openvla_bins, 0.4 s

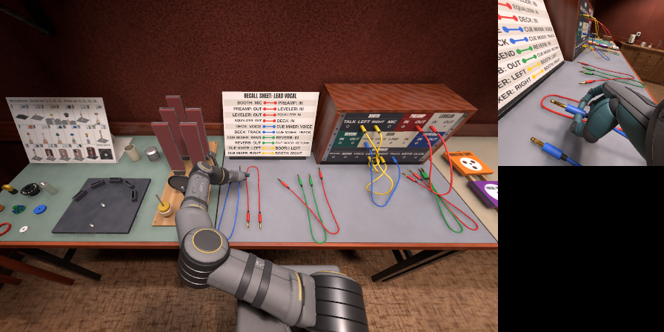R -38 44 823, 7 12 99, 99 10 -8, 1, tips 15 29 90, 17 48 91, 6 37 54. Base. Head 0 49. Camera 709, 0 -66 -75

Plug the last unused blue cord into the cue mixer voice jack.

124 97 65 173 132 123 0 128 128 128 128 128 128 128 128 128 128 128 128 128 128
